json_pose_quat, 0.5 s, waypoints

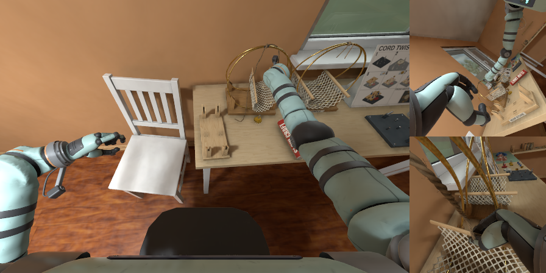R 756 -344 886, 75 13 -65, -7 -96 -28, 0, tips 13 33 104, 18 41 105, 4 44 104. L 334 235 999, 39 -59 -70, -29 64 -71, 15, tips 14 -20 91, 14 -59 92, 5 -36 62. Base. Head 0 50. Camera 132 1 1357, 54 0 -84, 0 -100 0
{"right": {"position": [0.756, -0.344, 0.886], "rotation": [0.114, -0.904, 0.090, -0.402], "gripper": 0.000, "thumb": [0.013, 0.033, 0.104], "index": [0.018, 0.041, 0.105], "middle": [0.004, 0.044, 0.104]}, "left": {"position": [0.334, 0.235, 0.999], "rotation": [0.132, -0.217, 0.897, -0.363], "gripper": 0.015, "thumb": [0.014, -0.020, 0.091], "index": [0.014, -0.059, 0.092], "middle": [0.005, -0.036, 0.062]}, "base": [0.000, 0.000, 0.000], "head": [0.000, 0.873]}

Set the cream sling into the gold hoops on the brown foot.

{"right": {"position": [0.756, -0.344, 0.887], "rotation": [0.119, -0.903, 0.093, -0.402], "thumb": [0.023, 0.059, 0.090], "index": [0.017, 0.029, 0.098], "middle": [0.004, 0.035, 0.099]}, "left": {"rotation": [0.133, -0.216, 0.897, -0.363], "thumb": [0.014, -0.020, 0.090], "middle": [0.005, -0.036, 0.063]}}
